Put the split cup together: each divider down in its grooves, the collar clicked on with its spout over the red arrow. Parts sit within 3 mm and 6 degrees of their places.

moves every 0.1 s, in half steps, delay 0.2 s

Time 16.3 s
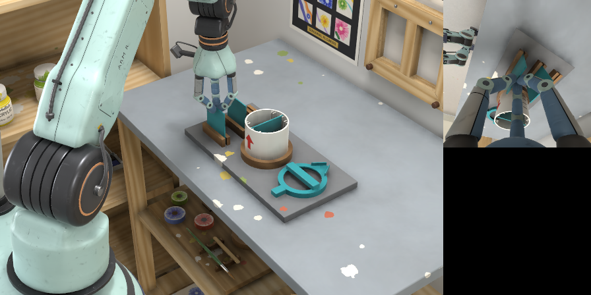C536 R496704582501600501582499557000t500491646i505504645m495504645e474588516

R500448500500506500500
R500432500500516500500
R500430500500536500500
R500438500500556500500
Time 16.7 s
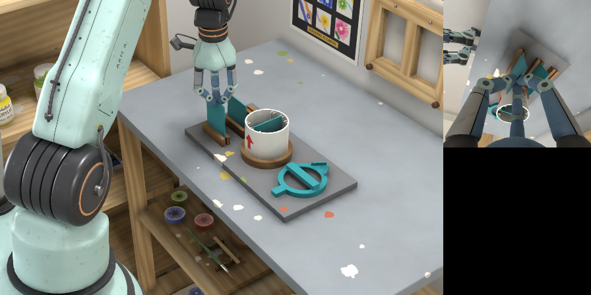C536 R496698582501600501583499556000t500491646i505504645m495504645e473586514

R504444498500564500500
R509450495500566500500
R521462488500566502500
R534472484500568500500
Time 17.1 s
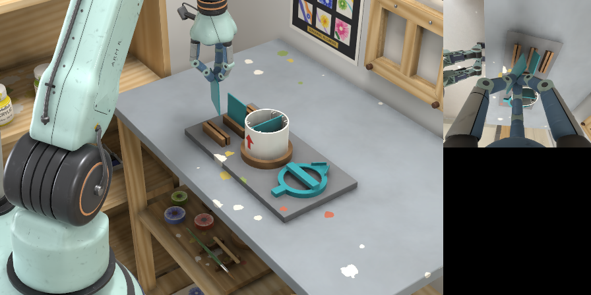C536 R496682582501600501599499516000t500491646i505504645m495504645e470580507

R542484481500568500500
R545496477500566500500
R547500477500564500500
R547502477500564500500
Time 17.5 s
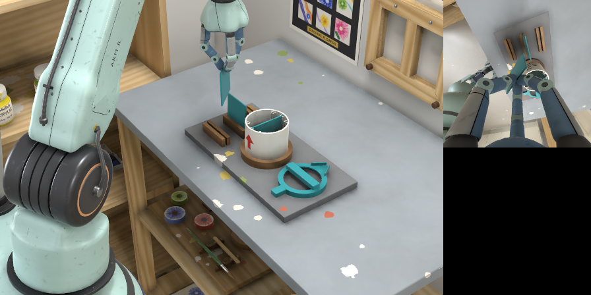C536 R504677578501600501594500465000t500491646i505504645m495504645e473579504

R551506473500562498500
R553512472500556498500
R541522478500536500500
R523526489498514500500
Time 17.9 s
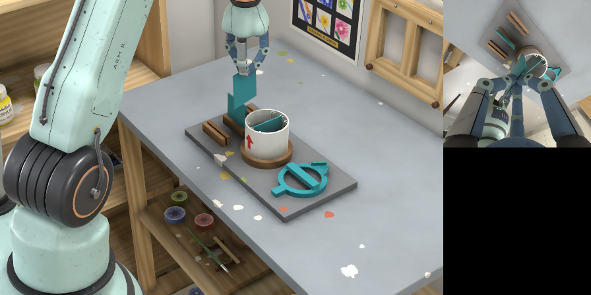C536 R514678573501600501571500429000t500491646i505504645m495504645e476579503

R511518495
hold
hold
hold
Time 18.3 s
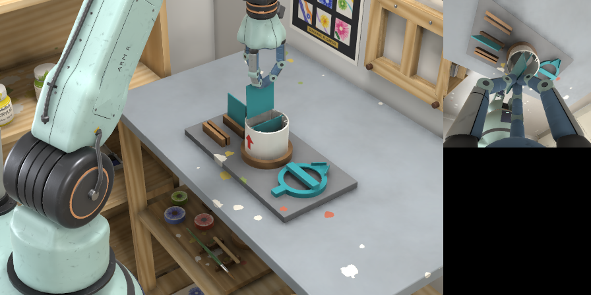C536 R520682570501600500558499418000t500491646i505504645m495504645e479581503

hold
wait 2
R500502500502500502500
R502504500502502504500
R504508500
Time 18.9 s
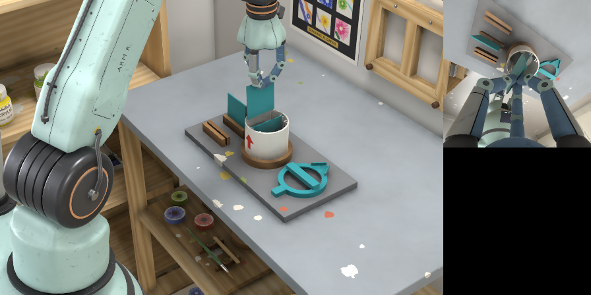C536 R520682570501600500558499419000t500491646i505504645m495504645e479581503

R502510500500500502500
R500510500
R500510500
R500512498
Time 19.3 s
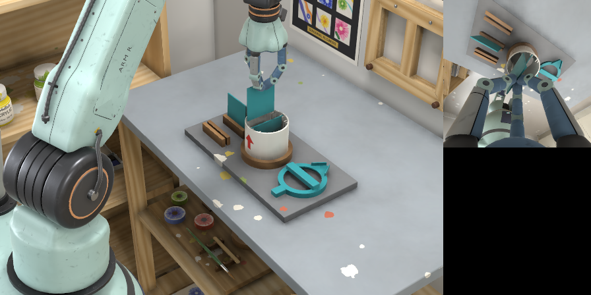C536 R520684570499600500558501418000t500491646i505504645m495504645e480582504

hold
R500502500
hold
hold
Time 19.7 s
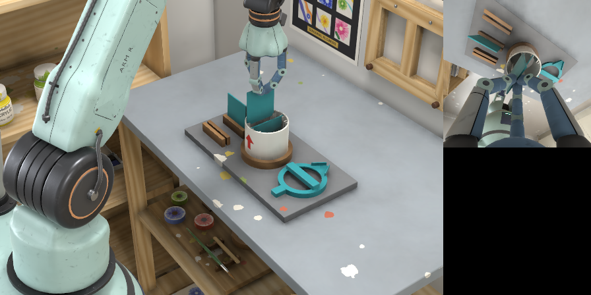C536 R520686570499600500558501418000t500491646i505504645m495504645e480583504

R500518500
R500540500
R500562500
R502570500t500518489i479487483m522487483
R500558500t500506497i492495495m508495495
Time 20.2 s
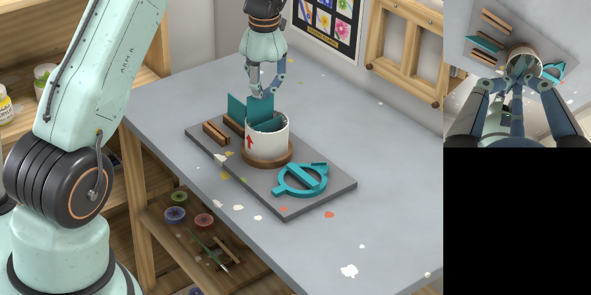C536 R520692570499600500558501418000t500491646i505504645m495504645e482585507

R500538500t500499500i501500500m499500500
R500518500t500497500i502501500m497501500
Rt500497500i503502500m497502500
Rt500498499
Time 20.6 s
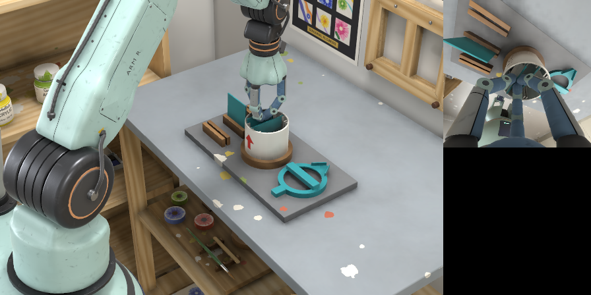C536 R520702570499600500558501418001t500489646i506504646m494504646e484589510

R500500498
Rt500501500i503501500m498501500
Rt500500501i503501500m498501500
Ri503501501m497501501
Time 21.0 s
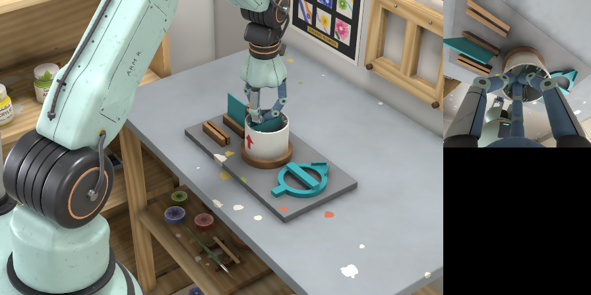C536 R520703570499600500558501418007t500486646i508506646m491506646e484589510

hold
Rt500499500
Ri501500500
R500498500
R500484500
R500468502500496500500t500494500i505503500m495503500
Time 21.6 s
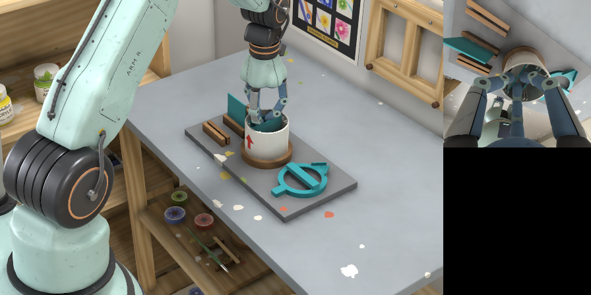C536 R520703569499600500558501418012t500486647i512507647m488507646e484589510

R495458509500478500500t500493500i506503500m494503500
R488458519500458500500
R483472524500444500500i503502500
R483486526500434500500
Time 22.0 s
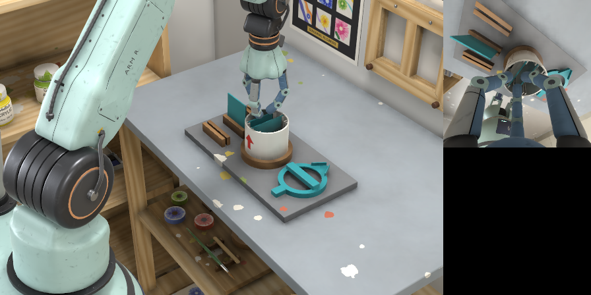C536 R520697570499600500563501423020t500481647i515509646m485509646e483587508

R483494526500432500500
R483498526500432500500
R483500528500432500500
R483500528500432500500
